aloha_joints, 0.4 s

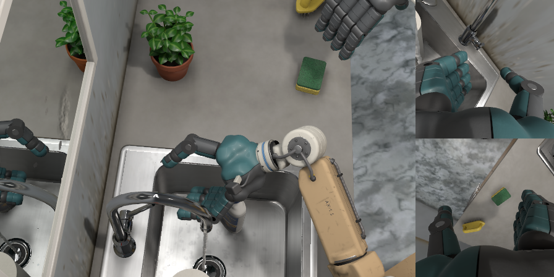R joints 78 -4 39 12 -110 -64, 667 11 223, 0 0 -100, 0 100 0, 156, tips 0 -96 181, 43 93 184, 14 93 184, -14 93 184, -43 93 184. L joints 17 19 97 -33 -86 -161, 585 523 115, 39 75 -53, 78 3 63, 74, tips 0 52 181, 43 -49 184, 14 -49 184, -14 -48 184, -43 -49 184. Torso joints 552. Camera 177 749 1249, 37 -25 -89, -52 -85 2
[0.303, 0.337, 1.685, -0.568, -1.495, -2.812, 0.47, 0.000, 0.052, 0.181, 0.043, -0.049, 0.184, 0.014, -0.049, 0.184, -0.014, -0.048, 0.184, -0.043, -0.049, 0.184, 1.357, -0.079, 0.675, 0.208, -1.917, -1.117, 1.00, 0.000, -0.096, 0.181, 0.043, 0.093, 0.184, 0.014, 0.093, 0.184, -0.014, 0.093, 0.184, -0.043, 0.093, 0.184, 0.552]

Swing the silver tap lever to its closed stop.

[0.308, 0.350, 1.657, -0.562, -1.472, -2.798, 0.47, 0.000, 0.051, 0.181, 0.043, -0.048, 0.184, 0.014, -0.048, 0.184, -0.014, -0.048, 0.184, -0.043, -0.048, 0.184, 1.358, -0.079, 0.674, 0.208, -1.916, -1.117, 1.00, 0.000, -0.096, 0.181, 0.043, 0.093, 0.184, 0.014, 0.093, 0.184, -0.014, 0.093, 0.184, -0.043, 0.093, 0.184, 0.552]
